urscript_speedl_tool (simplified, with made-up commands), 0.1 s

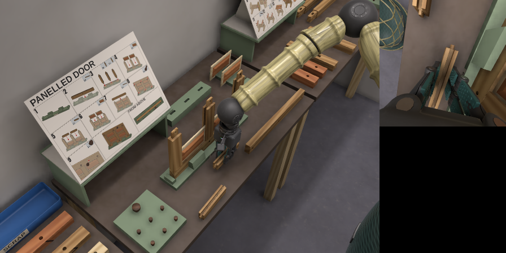R 131 1145 870, -1 100 0, -78 -1 63, 21. Camera 1187, 0 75 66, 100 0 0

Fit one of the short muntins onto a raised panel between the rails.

speedl(in_tool([-0.001, -0.004, -0.179, 0.00, 0.00, 0.00]), a=5)
rq_move(255)
